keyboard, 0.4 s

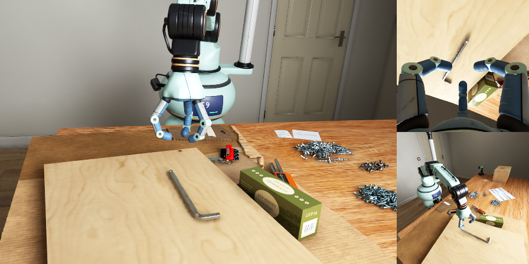R -24 271 732, -1 99 -13, 94 5 33, 44, tips 0 -30 133, 26 15 132, -26 15 132. Camera 1185, 2 32 95, 100 -5 0

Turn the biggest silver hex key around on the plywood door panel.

> a2 f54 s10 k1 e1 l2 x10 thumb 0 6 -1 index -6 -3 -2 middle 6 -3 -2
